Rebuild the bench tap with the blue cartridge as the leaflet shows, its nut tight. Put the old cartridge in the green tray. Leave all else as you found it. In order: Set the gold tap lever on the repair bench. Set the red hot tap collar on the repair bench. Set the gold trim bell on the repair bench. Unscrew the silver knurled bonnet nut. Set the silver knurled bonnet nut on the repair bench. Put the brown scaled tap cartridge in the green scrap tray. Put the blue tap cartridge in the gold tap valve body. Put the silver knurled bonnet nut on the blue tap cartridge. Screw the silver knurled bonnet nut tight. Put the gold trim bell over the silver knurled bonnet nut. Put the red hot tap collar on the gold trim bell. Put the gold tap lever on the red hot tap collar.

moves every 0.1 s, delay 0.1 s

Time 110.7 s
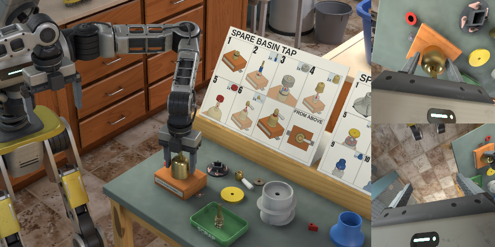C533 R423680537500600500582500558110e359638505 L497749571500600500593500462065e501678642

L500483500500490500500
L500472501500486500500
L499466502500483500500
L496476509500481501500
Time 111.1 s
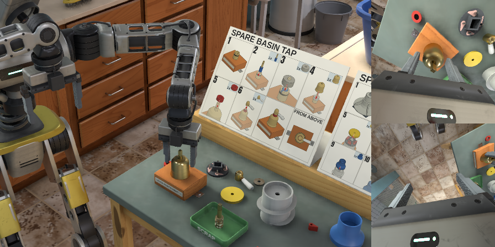C533 R423680537500600500582500558110e359638505 L497739572500600500598500478065e500675644

L492491519500480501500
L487509532500480500500
L483524540500480500500
L484533537500480500500
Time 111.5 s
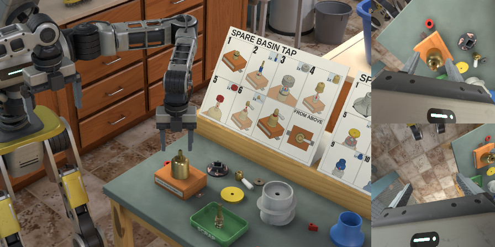C533 R423680537500600500582500558110e359638505 L493737580500600499600500505065e498676652

L488535528500482500500
L491531518501484501500
L495525511501487501500
L498518505500493500500
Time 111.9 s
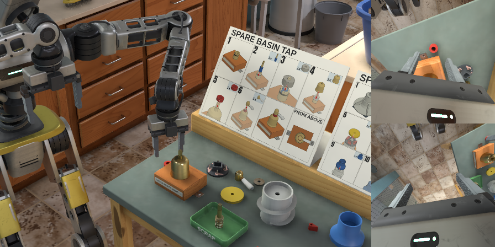C533 R423680537500600500582500558110e359638505 L487752593500600500594500535065e494678662

L499512502
L500507500500499500500
L501504500
hold
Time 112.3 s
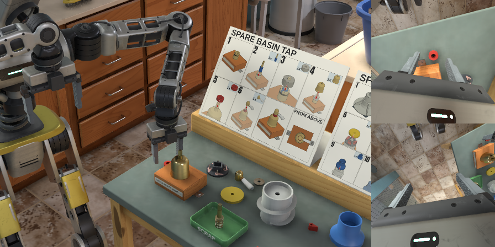C533 R423680537500600500582500558110e359638505 L487757594500600500592500539065e494679662

hold
hold
L500505500500500500478
L500510500
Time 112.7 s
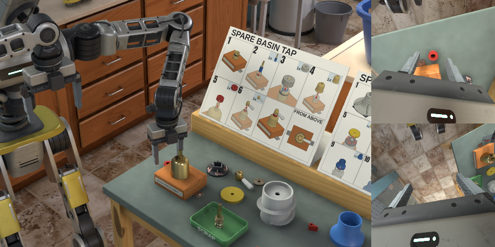C533 R423680537500600500582500558110e359638505 L487758594500600500592500539053e494679661

L500510501
L500508500
L500505500
L500503500
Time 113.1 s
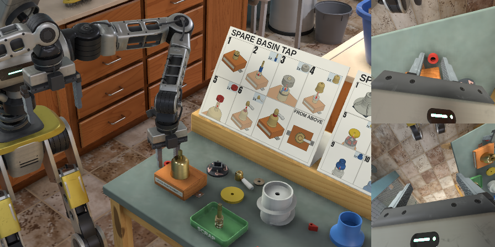C533 R423680537500600500582500558110e359638505 L487762594500600500592500539043e495680660

hold
hold
hold
L500500500500500500460
L500500500500500500460
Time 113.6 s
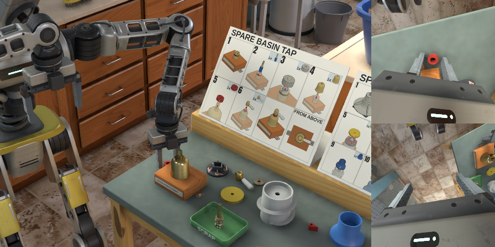C533 R423680537500600500582500558110e359638505 L487762594500600500592500539031e495680660

L500500500500500500470
hold
L500495500
L500486500
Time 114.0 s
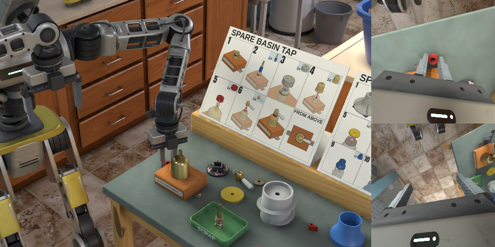C533 R423680537500600500582500558110e359638505 L487762594500600500592500539025e495680660

L502471497500501500500
L504456490500502500500
L507450483500502500500
Re500500501 L510453476500503500500e508491482
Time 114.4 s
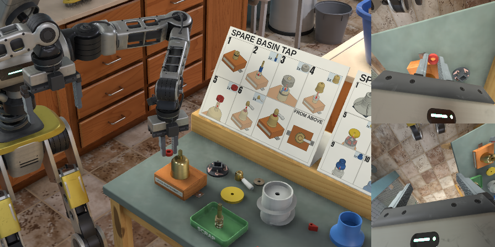C533 R423680537500600500582500558110e359638505 L488747591500600499593500538025e494678662

L512460472501503500500
L512468472500503500500
L510479475500503500500
L509486478500503500500
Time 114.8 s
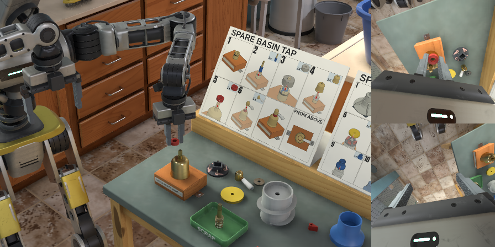C533 R423680537500600500582500558110e359638505 L494730578500600500594500533025e499674650

L508492482500503500500
L506497486
L504501490500502499500
L502504495
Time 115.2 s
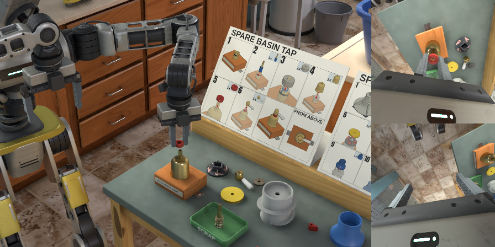C533 R423680537500600500582500558110e359638505 L496728572500600500595500530025e500673645

L500504498
L500503500
hold
hold
